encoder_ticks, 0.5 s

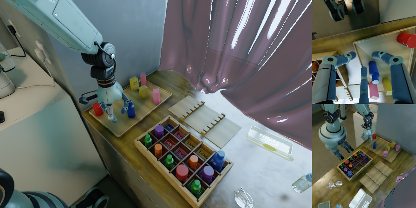R joints -13 9 125 -5 35 -26, 346 85 97, -1 -1 -100, 73 68 -1, 45, tips 0 -31 146, 26 15 146, -26 15 147. Torso joints 149. Base. Camera 102 -340 573, 55 48 -68, 64 -77 -3
1895,2155,3470,1990,2445,1753,45,0,-31,146,26,15,146,-26,15,147,149,0,0,2048

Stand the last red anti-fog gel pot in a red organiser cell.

1714,2223,3374,1953,2488,1944,45,0,-30,146,26,15,146,-26,15,147,149,0,0,2048
